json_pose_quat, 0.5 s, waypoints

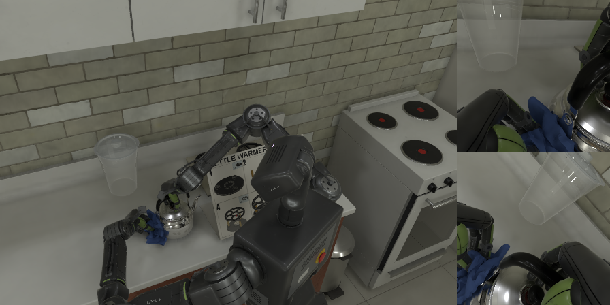R 489 3 111, -2 -1 -100, 99 -13 -2, 33, tips 15 23 125, 21 71 126, 4 70 125, -13 71 122, -28 73 109. L 526 77 33, -24 -60 -76, -93 37 1, 3, tips 11 -35 125, 23 -49 125, 4 -56 127, -13 -47 121, -28 -48 109. Base. Camera -308 676 1206, 49 -60 -63, -75 -66 5
{"right": {"position": [0.489, 0.003, 0.111], "rotation": [0.002, -0.753, -0.658, 0.012], "gripper": 0.033, "thumb": [0.015, 0.023, 0.125], "index": [0.021, 0.071, 0.126], "middle": [0.004, 0.070, 0.125], "ring": [-0.013, 0.071, 0.122], "little": [-0.028, 0.073, 0.109]}, "left": {"position": [0.526, 0.077, 0.033], "rotation": [0.286, 0.529, -0.776, 0.190], "gripper": 0.003, "thumb": [0.011, -0.035, 0.125], "index": [0.023, -0.049, 0.125], "middle": [0.004, -0.056, 0.127], "ring": [-0.013, -0.047, 0.121], "little": [-0.028, -0.048, 0.109]}, "base": [0.000, 0.000, 0.000]}

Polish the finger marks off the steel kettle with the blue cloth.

{"right": {"position": [0.486, 0.002, 0.097], "rotation": [0.016, -0.751, -0.660, 0.021], "gripper": 0.040, "thumb": [0.015, 0.022, 0.124], "middle": [0.004, 0.086, 0.130]}, "left": {"position": [0.560, 0.051, 0.031], "rotation": [0.316, 0.463, -0.808, 0.179], "gripper": 0.000, "thumb": [0.018, -0.069, 0.111], "index": [0.019, -0.033, 0.117], "middle": [0.004, -0.043, 0.121]}}
